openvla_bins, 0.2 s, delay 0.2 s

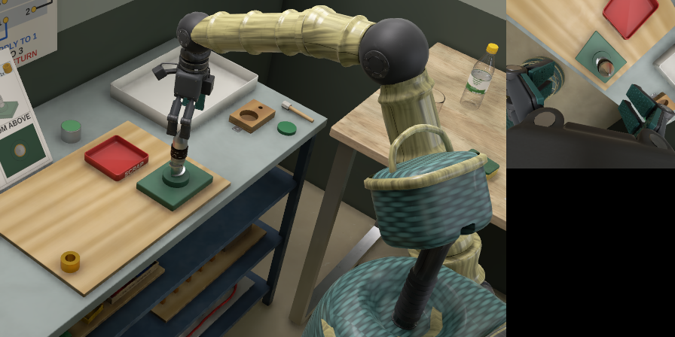R -154 -108 1745, -16 77 62, 21 -59 78, 112. Camera 1276, 16 -76 -63

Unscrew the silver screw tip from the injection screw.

129 128 134 127 133 131 255
